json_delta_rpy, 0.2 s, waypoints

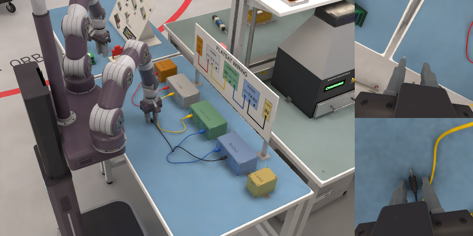R 351 99 15, 0 1 -100, 99 14 1, 32. L 259 510 181, 0 0 -100, 39 -92 0, 32. Base. Camera -204 -1270 1349, 34 66 -67, 90 -44 1

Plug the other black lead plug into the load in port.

{"right": {"position": {"x": 0.2, "y": 0.0, "z": -0.8}, "rotation": {"roll": 0.0, "pitch": 0.1, "yaw": -0.1}, "grip": 0.00}, "left": {"position": {"x": 0.1, "y": 0.0, "z": 0.1}}, "base": {"forward": 0.1, "left": -0.1, "turn_left": 0.0}}
